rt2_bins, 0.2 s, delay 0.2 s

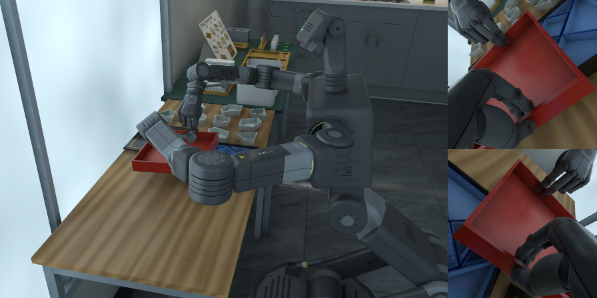R 518 -138 103, 2 9 -100, 0 100 9, 0, tips 15 41 124, 22 55 125, 9 55 126, -10 43 56, -22 42 51. L 519 90 104, 2 -9 -100, 0 100 -9, 0, tips 17 -38 124, 28 -52 126, 8 -53 125, -10 -42 56, -22 -42 51. Base. Camera 146 1173 797, 17 -86 -49, -98 -21 2

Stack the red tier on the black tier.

0 99 114 127 129 126 128 255 128 128 128 128 128 128 128 128 128 128 128 128 128 128 128 100 113 128 128 128 128 254 128 128 128 128 128 128 128 128 128 128 128 128 128 128 128 128 128 128
